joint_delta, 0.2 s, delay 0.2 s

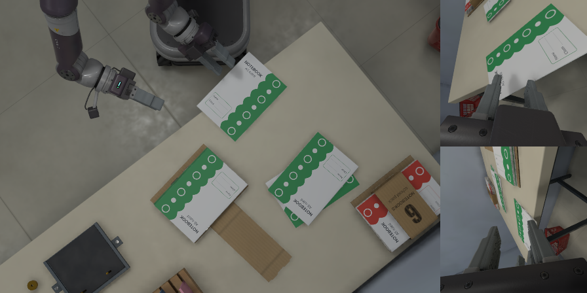R joints 13 45 19 89 -90 -67 -57, 559 -92 86, 38 86 -35, -20 -29 -94, 43. L joints -43 44 14 105 106 -62 -72, 452 82 45, 52 68 -52, 23 -70 -68, 38. Torso joints 667. Base. Camera 812 63 1362, -11 0 -99, 2 100 0

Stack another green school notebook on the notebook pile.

R535518539515425322396500 L435640530444405324418500 B500500500
